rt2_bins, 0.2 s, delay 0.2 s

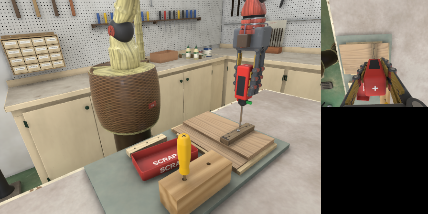R 674 -65 227, 1 -4 -100, 96 -29 2, 41. Base. Camera 821 -686 435, -58 71 -41, 79 61 -7

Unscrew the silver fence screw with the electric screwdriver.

0 128 128 128 128 128 128 194 128 128 128
